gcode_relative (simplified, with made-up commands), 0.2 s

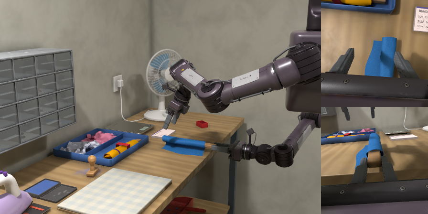R 419 -60 853, 100 -4 1, -4 -100 0, 27. L 616 -25 944, 42 -2 -91, -4 -100 0, 77. Base. Camera 23 1419 1405, 39 -89 -24, -92 -40 -1

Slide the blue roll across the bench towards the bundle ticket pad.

T1 G91 G1 X-0.2 Y-0.6 Z-1.8 A0.0 B0.0 C0.0 S21.0
T2 G91 G1 X-0.2 Y-0.3 Z0.1
